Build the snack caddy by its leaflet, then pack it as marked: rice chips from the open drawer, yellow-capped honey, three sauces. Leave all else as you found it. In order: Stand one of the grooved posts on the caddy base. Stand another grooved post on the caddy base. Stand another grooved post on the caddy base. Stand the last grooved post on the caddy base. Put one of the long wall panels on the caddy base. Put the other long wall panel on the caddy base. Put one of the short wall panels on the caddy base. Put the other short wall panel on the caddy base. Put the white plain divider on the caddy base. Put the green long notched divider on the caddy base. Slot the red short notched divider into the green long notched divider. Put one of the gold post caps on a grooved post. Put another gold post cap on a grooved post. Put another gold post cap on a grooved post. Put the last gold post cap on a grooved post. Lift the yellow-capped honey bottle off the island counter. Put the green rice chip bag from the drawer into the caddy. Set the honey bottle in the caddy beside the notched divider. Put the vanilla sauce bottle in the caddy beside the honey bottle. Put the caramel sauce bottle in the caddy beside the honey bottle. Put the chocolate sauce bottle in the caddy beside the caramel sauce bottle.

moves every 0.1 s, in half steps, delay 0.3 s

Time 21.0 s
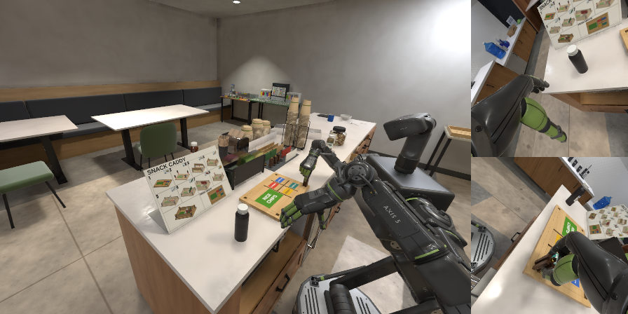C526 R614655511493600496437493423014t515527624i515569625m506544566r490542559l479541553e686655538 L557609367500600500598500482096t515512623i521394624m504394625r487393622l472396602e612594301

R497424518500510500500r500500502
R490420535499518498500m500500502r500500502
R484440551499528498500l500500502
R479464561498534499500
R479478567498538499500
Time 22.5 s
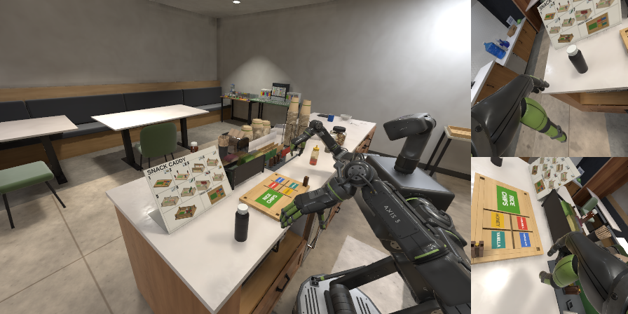C526 R601631552496600498401496490022t515521624i515573625m506543574r490541566l479539560e682632551 L557609367500600500598500482096t515512623i521394624m504394625r487393622l472396602e612594301

R478498565501536498500
R478498565499536498500
R479496567500538500500
R478496565502538499500
R478496565501538498500
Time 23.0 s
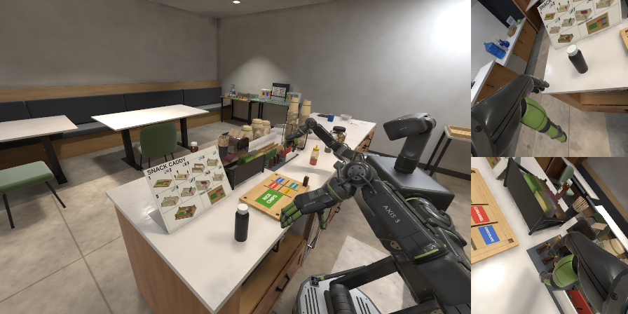C526 R594631570498600499403498525022t515521624i515573625m506543574r490541566l479539560e681622553 L557609367500600500598500482096t515512623i521394624m504394625r487393622l472396602e612594301

R478498565500538500500
R479502563500536500500e489398497
R482524551500530500500e478432496
R486548536500522500500e480470498
R493558519500512500500e491498498
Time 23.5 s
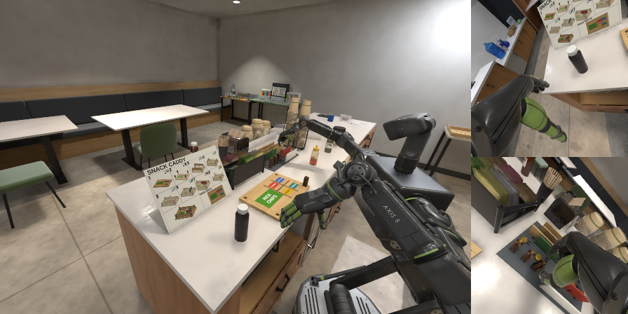C526 R589631589500600500418500557022t515521624i515573625m506543574r490541566l479539560e680598554 L557609367500600500598500482096t515512623i521394624m504394625r487393622l472396602e612594301

R497552505
R501536498
R501520496
R501508496
hold
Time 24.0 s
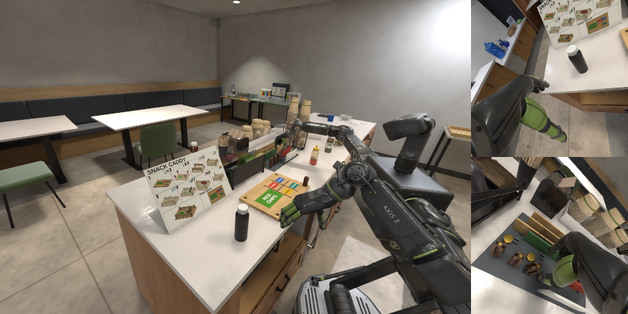C526 R587644595500600499424501565022t515521624i515573625m506543574r490541566l479539560e678595554 L556609367500600500598500482096t515512623i521394624m504394625r487393622l472396602e611594302

hold
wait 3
R503496497
hold
hold
hold
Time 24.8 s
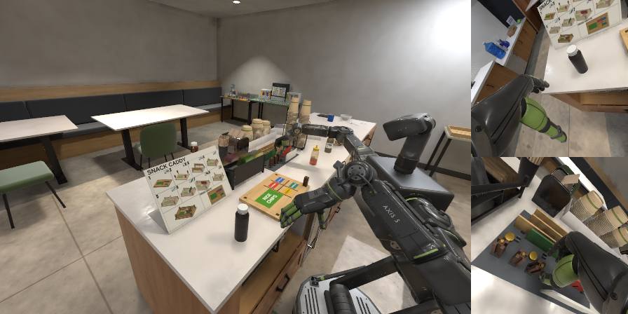C526 R587646594500600500424500565022t515521624i515573625m506543574r490541566l479539560e678596554 L556609367500600500598500482096t515512623i521394624m504394625r487393622l472396602e611594302

R501516498
R501534498
R501538498
R502530499502500501500
R502522499
R501512498
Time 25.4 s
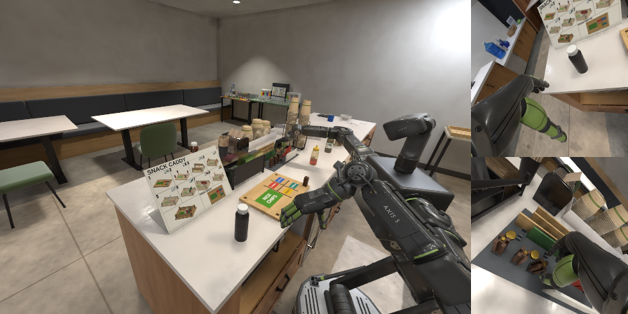C526 R587651594500600499424501565022t515521624i515573625m506543574r490541566l479539560e678598555 L556609367500600500598500482096t515512623i521394624m504394625r487393622l472396602e611594302

R501504498
hold
hold
Rt500505500i500495500
hold
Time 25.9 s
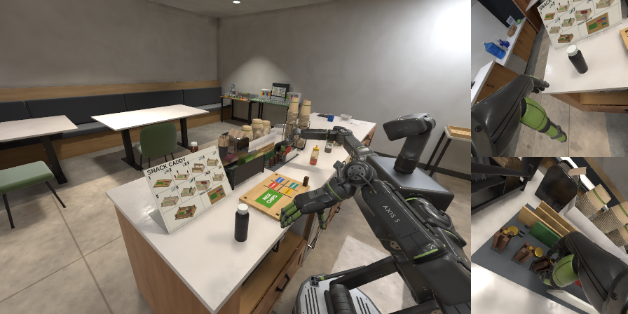C526 R587656594500600500424500565022t515521624i515573625m506543574r490541566l479539560e678599555 L556609367500600500598500482096t515512623i521394624m504394625r487393622l472396602e611594302

hold
Rt500504500i500495500
Rt500503500i500495500
Rt500503500i500495500
Rt500504500i500495500
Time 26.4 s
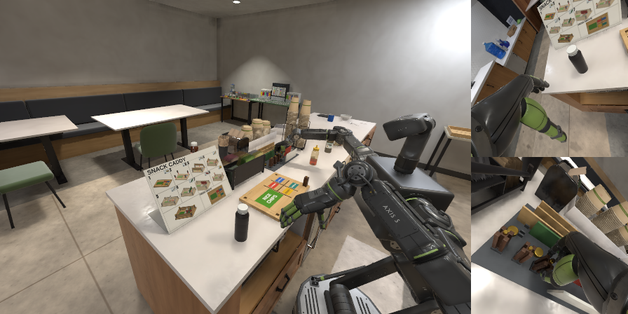C526 R587656594500600500424500565014t515526624i515568625m506543574r490541566l479539560e678599555 L556609367500600500598500482096t515512623i521394624m504394625r487393622l472396602e611594302

Rt500504500i500497500
Rt500503499i500496499
Rt501505499i501494498m500500497r500500497l501501498
Ri501493498
Rt500508498i501492498m500500497l501500497
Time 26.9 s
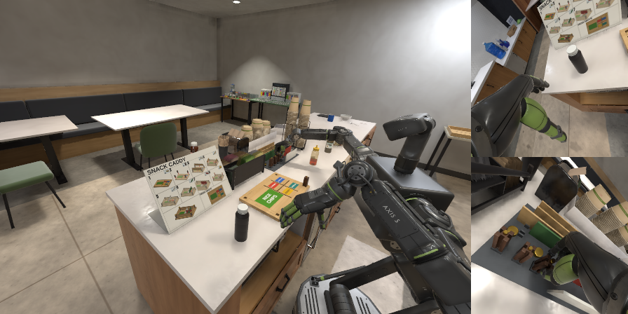C526 R587655594500600501424500565010t515528624i515563626m506543574r490541566l479539559e678599555 L556609367500600500598500482096t515512623i521394624m504394625r487393622l472396602e611594302

Rm500500497r500500497l500500498
Rm500500497l500500498
Rt501508498m500500497r500500497l500500498
Rt501506499i501494499m500500497r500500497l500500498
Rr500501498l500501498
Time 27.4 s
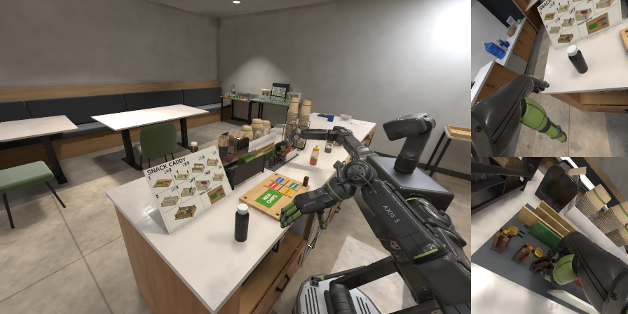C526 R587656594500600500424500565009t515529624i515562625m507544569r490541562l479540556e678599555 L556609367500600500598500482096t515512623i521394624m504394625r487393622l472396602e611594302

R501494498
R501486498
R501466498
R501442498
R503420497
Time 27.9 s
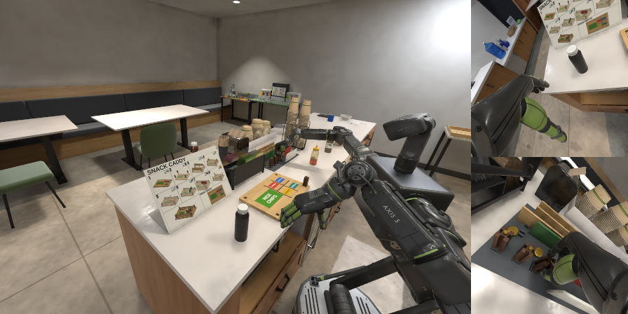C526 R587654594500600500424500565009t515529624i515562626m507544567r490541559l479541554e678599555 L556609367500600500598500482096t515512623i521394624m504394625r487393622l472396602e611594302

R502406491
R496408472
R490420447
R484444421
R480466408500498500500
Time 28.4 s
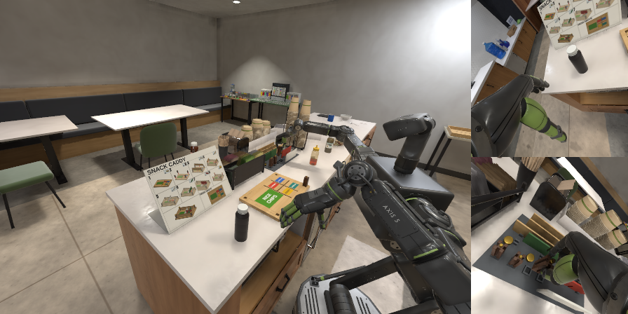C526 R586635592500600501424499565009t515529624i515562626m507544567r490541559l479541554e678592554 L557609367500600500598500482096t515512623i521394624m504394625r487393622l472396602e611594302

R479482402t501508498i501492497
R478492400t501509498i501491497m500501499r499501499l500500499
R477508403498498499500t501510497i501490497m500501498r499501498l500501498
R477520404t501512497m500500497
R480530406t501513497i502489497m500500497r500501498
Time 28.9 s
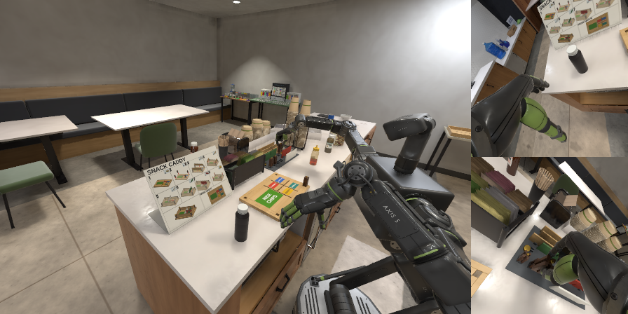C526 R580626565500600501423499564009t515529624i515562625m507544566r490542559l479541553e676583551 L556609367500600500598500482096t515512623i521394624m504394625r487393622l472396602e611594302

R480534414t501512497i502488496
R485546438m500501499l500500499
R492558461
R499556482t501510497i502490497
R503546495t500506498i501493498
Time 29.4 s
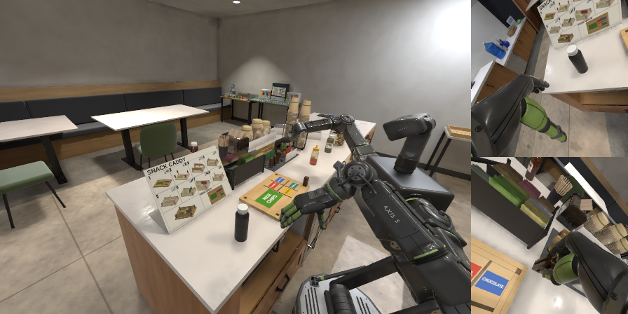C526 R574637544501600500423500564009t515530624i515562625m507545563r490543556l478542551e668575548 L556609367500600500598500482096t515512623i521394624m504394625r487393622l472396602e611594302

R504530501t500505499i500494499m500499502r500500501l501500501
R502516501m500499503r500499502l501499502
R502506499t501506499
Ri501494498r500499502l500499502
hold
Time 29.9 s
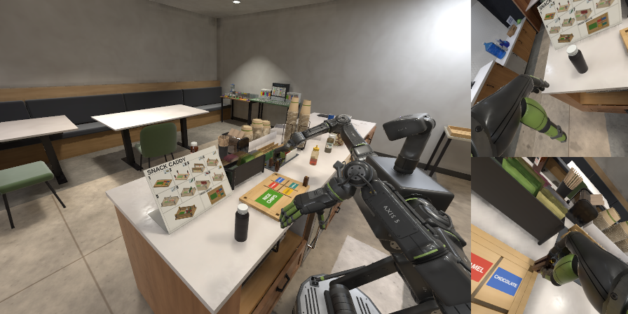C526 R574647543500600500423501564010t515529624i515562626m507544564r490543557l478541552e665577549 L556609367500600500598500482096t515512623i521394624m504394625r487393622l472396602e612594302

hold
hold
R501508498504498501500
R501518496
R501518496504500499500
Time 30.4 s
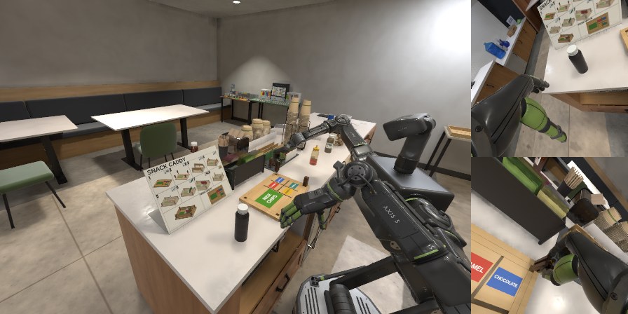C526 R574647543500600500423500564010t515529624i515562626m507544566r490542559l478540554e664577549 L556609367500600500598500482096t515512623i521394624m504394625r487393622l472396602e611594302

R501510498502500499500
R502506499
R502504499
R502504499
R502508499
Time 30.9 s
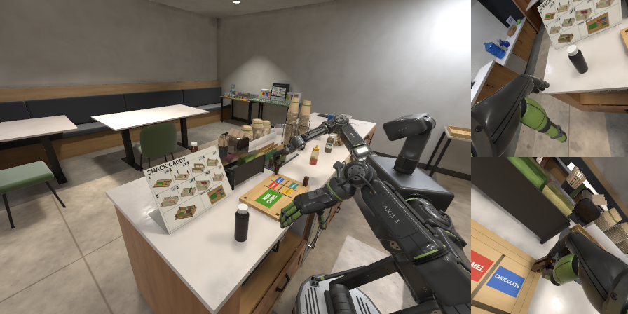C526 R574651542501600502422499563010t515529624i515562626m507544566r490542559l478540554e662577549 L556609367500600500598500482096t515512623i521394624m504394625r487393622l472396602e611594302

R502510499
R502512499
R502510499
R502508499
hold
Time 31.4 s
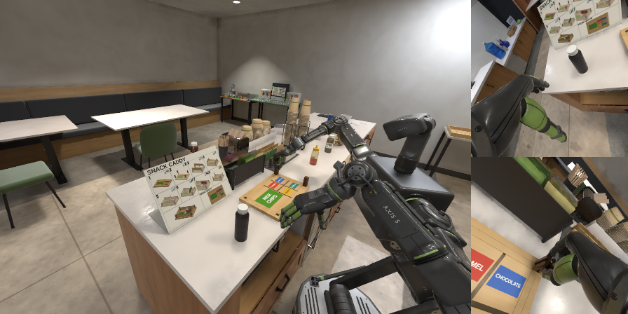C526 R574654542501600502422499563010t515529624i515562626m507544566r490542559l478540554e661578549 L556609367500600500598500482096t515512623i521394624m504394625r487393622l472396602e612594302

Rt500507498m500500501
Rt500508498i501493498
Rt500509498i501492498m500500499r500501499l501501499
Rt500507498i501493498l500501499
Rt500502500i500498500m500500499r500500499l500500499
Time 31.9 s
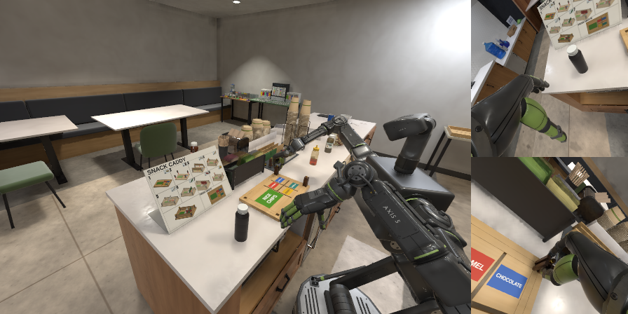C526 R574655542500600502422499563009t515529624i515562625m507544565r490542559l478541553e661578549 L556609367500600500598500482096t515512623i521394624m504394625r487393622l472396602e611594302

R502498499t500499500i500501500m500500501r500499501l500499501
Rt500497500i500503500r500499501
Rt500495500i500505500
Rt500491500i500511500m500500502r500500502l500500502
Rt501494500i500508500m499501504l501499503
Rt501497500m499500506l501498503
Rm499500505r500500502l501499503
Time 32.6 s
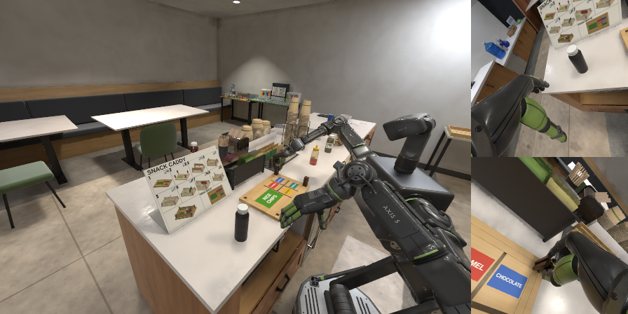C526 R574655542501600502422499563015t515525624i515566626m507544566r490541559l478540554e661578549 L556609367500600500598500482096t515512623i521394624m504394625r487393622l472396602e611594302

Rt500501500m500499504r500500502
Rm500500502
Rr500500502l500500501
R504494499m500500501r500500502l500500501
R504486499
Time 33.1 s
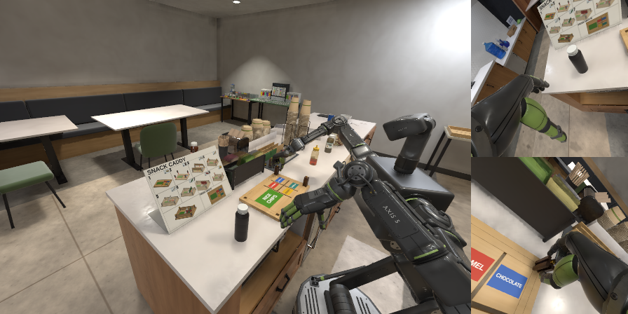C526 R574655542501600502422499563023t516521624i515573626m506544573r490541563l479539558e661578549 L556609367500600500598500482096t515512623i521394624m504394625r487393622l472396602e611594302

R502476499r500499501l500501501
R502458499r500499501
R502442501
R505428517e525494501
R505422538r500500501
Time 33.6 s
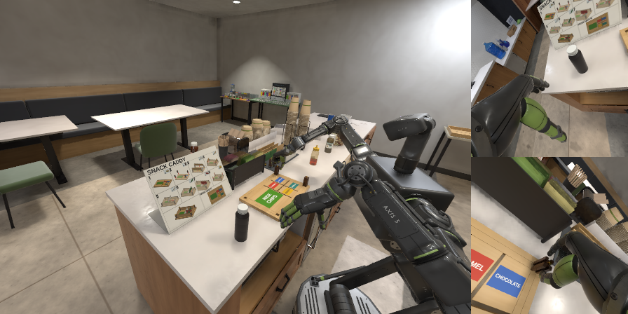C526 R574650542500600502422499563022t515521624i515573626m506543574r490541565l479539559e663577549 L556609367500600500598500482096t515512623i521394624m504394625r487393622l472396602e612594302

R508442569498502501500
R513466590
R514480600
R512482601498502501500
R511486599
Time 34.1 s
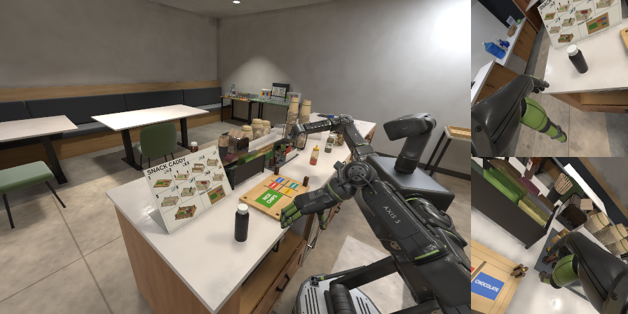C526 R576634559500600501423499564022t515521624i515573626m506543574r490540566l479539560e671579550 L556609367500600500598500482096t515512623i521394624m504394625r487393622l472396602e612594301

R509494593
R509520570
R507544544500502500500
R504552520
R501544504
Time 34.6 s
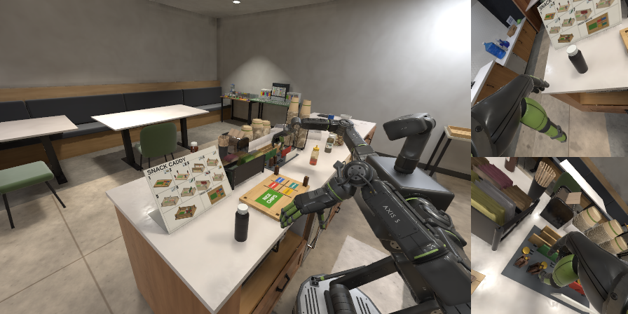C526 R578636582500600500423500564022t515521624i515573626m506543574r490540566l479539560e672584552 L556609367500600500598500482096t515512623i521394624m504394625r487393622l472396602e612594301

R501530498
R501516498
R501506498
hold
hold
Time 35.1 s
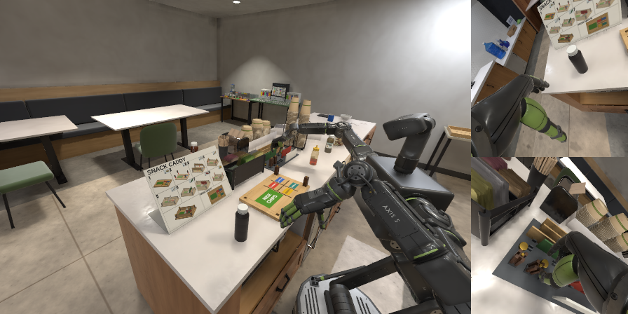C526 R578645584500600500424500565022t515521624i515573626m506543574r490540566l479539560e672588553 L556609367500600500598500482096t515512623i521394624m504394625r487393622l472396602e612594301

R503516497
R501534498
R502540499
R502532499
R502522499
